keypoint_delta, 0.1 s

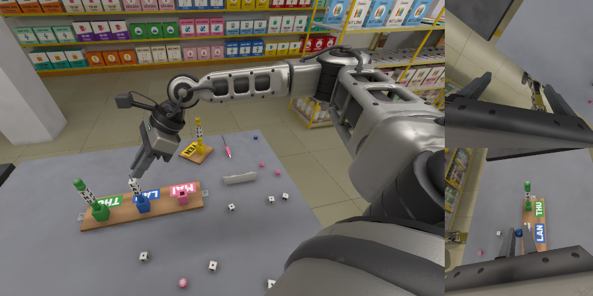R -192 313 294, -58 77 -28, -43 0 90, 16. L -506 298 -51, 0 100 0, 77 0 63, 110. Base. Camera 500, 0 65 76, 100 0 0

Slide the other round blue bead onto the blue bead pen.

R476501508493500514507500486 L500500500500500500500500500
